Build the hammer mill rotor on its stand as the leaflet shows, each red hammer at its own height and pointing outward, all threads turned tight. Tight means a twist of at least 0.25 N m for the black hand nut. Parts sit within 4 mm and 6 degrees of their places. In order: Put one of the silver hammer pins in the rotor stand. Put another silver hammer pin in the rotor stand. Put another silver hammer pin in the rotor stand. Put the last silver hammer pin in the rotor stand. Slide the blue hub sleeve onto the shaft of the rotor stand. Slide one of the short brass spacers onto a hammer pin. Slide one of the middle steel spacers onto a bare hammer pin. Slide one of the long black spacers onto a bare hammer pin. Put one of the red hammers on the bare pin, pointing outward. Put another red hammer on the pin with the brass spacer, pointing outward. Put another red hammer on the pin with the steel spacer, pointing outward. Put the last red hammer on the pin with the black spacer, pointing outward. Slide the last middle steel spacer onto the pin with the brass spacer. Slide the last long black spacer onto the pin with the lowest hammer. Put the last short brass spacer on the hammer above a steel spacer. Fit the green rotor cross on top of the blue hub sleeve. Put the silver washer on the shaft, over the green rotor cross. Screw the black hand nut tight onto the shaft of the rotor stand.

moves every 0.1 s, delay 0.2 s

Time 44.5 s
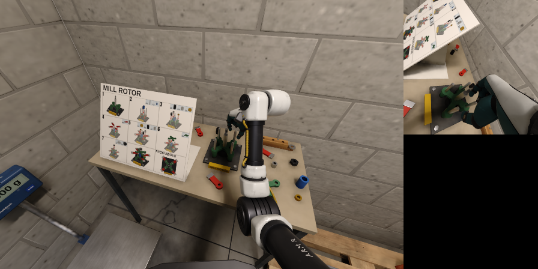C542 R534607372498600505449495586023t515521625i515573626m506544574r490540565l478540559e537613293

Rt500492501i501510501m500501509
Rt500480501i502518501m499512532
Rt500473499i505527499m499541547
Rt500474498i506523498m500554541
Ri504512498m501546519
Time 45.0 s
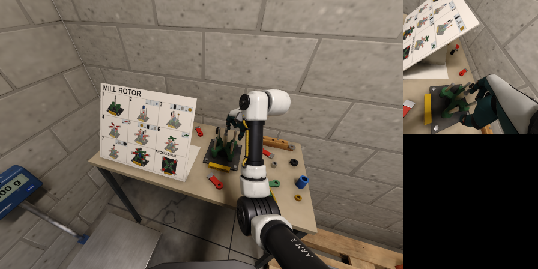C542 R534607372498600505449495586043t515509626i517586627m505547595r490540566l479539559e537613293

Ri504506498m501526502
Ri503502499m501513499
hold
Rt500504501i501498501m500496500
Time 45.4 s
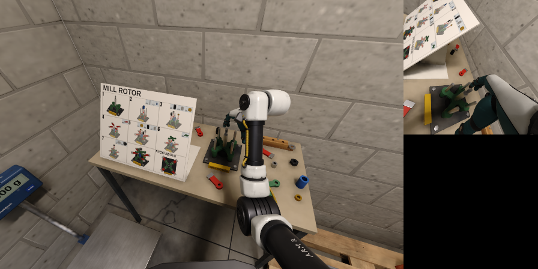C542 R534607372498600505449495586096t515488623i522604624m506601625r490540566l479539560e537613293

R505498495500498500500t500516501i500483501m500487500
R515498490500495500500t500516501i500484501
R528500485500492500500t500513500i500487500m500487500
R537503481500489500500t500507500i500501500m500493500
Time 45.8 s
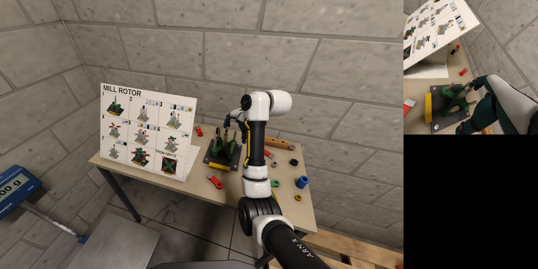C542 R535607371498600505447495585083t515497625i524595626m506596625r490540566l479539560e539613293

R541508479499488500500t500506500i500496500r500500499l500500499
R543512478499487500500t500505500i500495500m500495500r500500501l500499500
R543516479499487500500i500495500
R543518479499487500500t500501500i500499500m500499500r500500501l500500501
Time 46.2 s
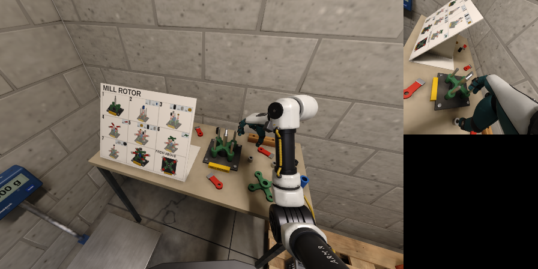C542 R550610364498600504435496576065t515508624i524588625m506587625r490540565l479539559e559616289

R543520479499488500500t500506500i500497500m500498500r500500498l500501499
R543521479499488499500t500501500i500499500m500499500r500500499l500501500
R543522480499488499500t500505500i500497500m500497500r500500499l501500499
R543522480499487500500t500498500i500499500m500499500r500500501l501500501
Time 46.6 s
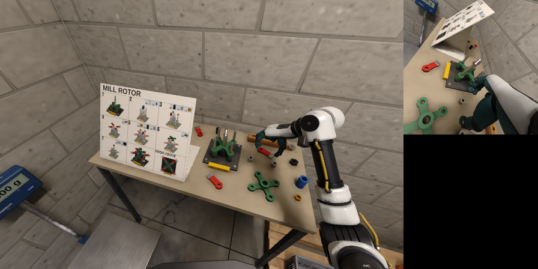C542 R568618356498600502423497563057t515512624i524584625m506584625r490540566l478539559e586613276

R543522480499487500500
R543522480500488499500m500501500
R541522481500489499500
R540521482500489499500
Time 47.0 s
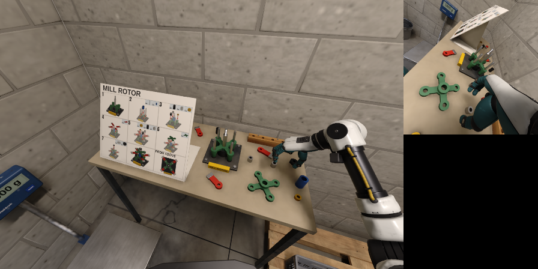C542 R586628348499600501412498548056t515512624i524583625m506582625r490540566l479539560e603605264

R534517484499490499500
R524513488499493500500
R513506493500496500500
hold
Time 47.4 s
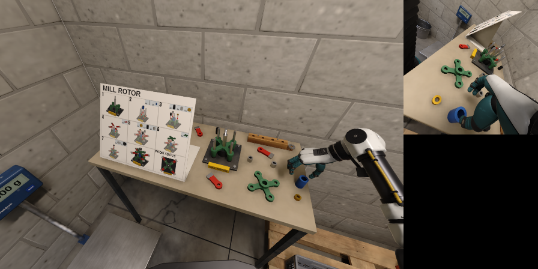C542 R601636342499600500406499535057t515511624i524583625m506583625r490540566l479539560e610599259

hold
hold
hold
R501506501499499499500t500503500i500497500m500498500
R503514501t500512500i500488500m500488500
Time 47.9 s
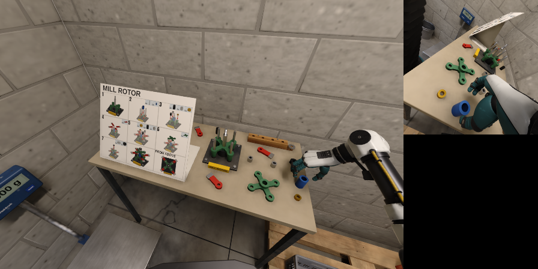C542 R604638341499600501406499533057t515511624i524583625m506583625r490540566l479539560e611598259

R501517501t500512500i500488500
R500514500t500511500i500488500m500488500
R499508499t500508500i500495500m500495500
Rt500497500i500495500m500495500
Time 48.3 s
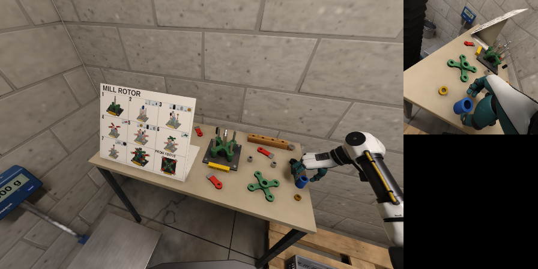C542 R605642341500600500405500532039t515520624i524573625m506574625r490540566l479539560e609600260

R499499499t500500499i500499500m500499500
Rt501504499i499497499m500498499r500500498l500500498
Rt501505499i499499499m500500499r500500497l500500497
Rt500503500
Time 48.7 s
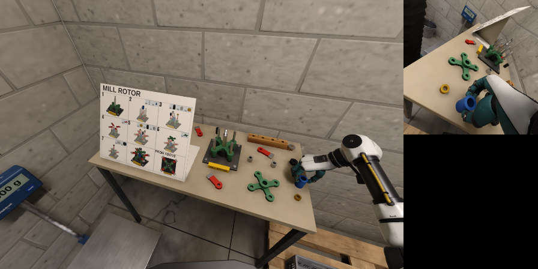C542 R605645341500600500405500532030t515522624i524567626m506568625r490540566l479539560e608602261

Rt500503500i500498500m500499500r500500497l500500498
Ri500496500m500498500r500500497l500500498
Rt500504500m500497500l500500498
R499497499t500504499r500501498l501501498
